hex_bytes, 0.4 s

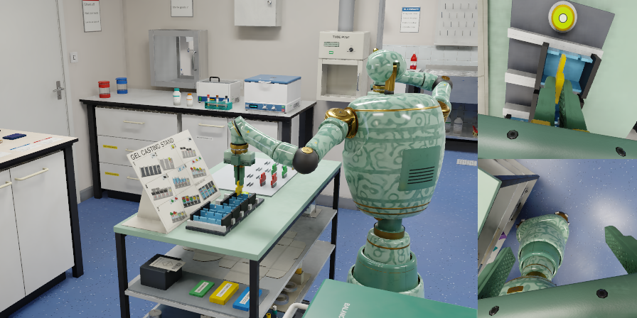R 672 505 2492, 0 100 0, 92 0 38, 110. L 2 637 1899, 1 100 0, 91 0 -41, 7. Base. Camera 741, 0 28 96, 100 0 0

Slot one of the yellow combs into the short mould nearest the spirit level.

8008008008008008000007EB7FB85580B7FA81EFEF800800800
